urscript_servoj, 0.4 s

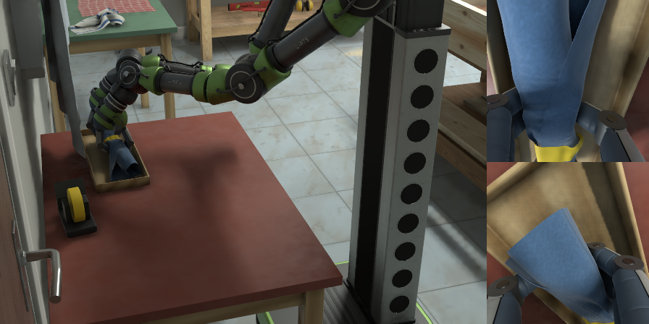R joints 10 16 88 0 -61 -168, 644 -299 785, 9 12 -99, -94 33 -5, 10, tips 0 -14 145, 12 12 146, -12 13 147. L joints -41 42 45 -33 -57 -124, 636 -191 784, 5 -5 -100, 100 7 5, 0, tips 0 -9 140, 12 -21 145, -12 -21 145. Torso joints 565. Base. Camera 704 1566 1650, -22 -86 -46, -97 25 -1
servoj([0.1685, 0.2785, 1.5405, -0.0059, -1.0586, -2.9265]) # right
rq_move(236) # right
set_thumb([0.000, -0.014, 0.145]) # right
set_index([0.012, 0.012, 0.146]) # right
set_middle([-0.012, 0.013, 0.147]) # right
servoj([-0.7115, 0.7392, 0.7923, -0.5682, -1.0006, -2.1605]) # left
rq_move(255) # left
set_thumb([0.000, -0.009, 0.140]) # left
set_index([0.012, -0.021, 0.145]) # left
set_middle([-0.012, -0.021, 0.145]) # left
set_torso([0.565])
set_base([0.000, 0.000, 0.0000])

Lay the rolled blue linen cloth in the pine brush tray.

rq_move(168) # right
set_thumb([0.000, -0.035, 0.146]) # right
set_index([0.012, 0.034, 0.147]) # right
set_middle([-0.012, 0.034, 0.147]) # right
rq_move(194) # left
set_thumb([0.000, 0.026, 0.146]) # left
set_index([0.012, -0.034, 0.147]) # left
set_middle([-0.012, -0.034, 0.147]) # left
set_base([0.000, 0.000, 0.0002])
